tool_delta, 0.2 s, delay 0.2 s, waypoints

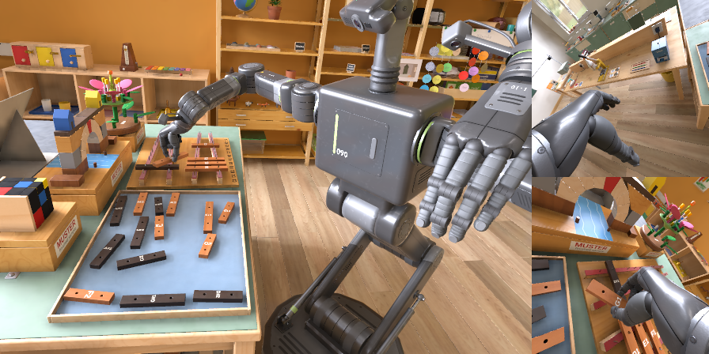R -294 475 1085, 0 100 0, -80 0 60, 10, tips 15 30 125, 15 64 126, 7 44 68, -10 41 60, -22 40 55. L 226 183 335, 0 100 0, 76 0 65, 96, tips 15 12 123, 21 -106 124, 4 -106 125, -13 -107 122, -28 -104 102. Base. Camera 586, 3 44 90, 100 -7 0

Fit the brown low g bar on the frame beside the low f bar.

R416515500500500538490t501507498i501493498m500500500r500500500l501500500 L500500500 B499500500
